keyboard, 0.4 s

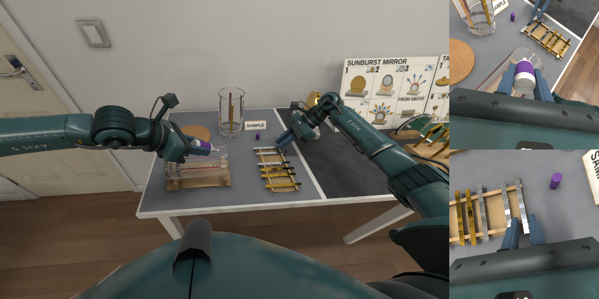R 219 427 460, -60 80 -3, -7 -1 100, 18. L -62 309 316, 65 64 41, 53 0 -85, 31. Base. Head -8 45. Camera 464, 0 71 71, 100 0 0

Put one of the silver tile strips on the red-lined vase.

R> f6 x8 L> a34 s3 x5
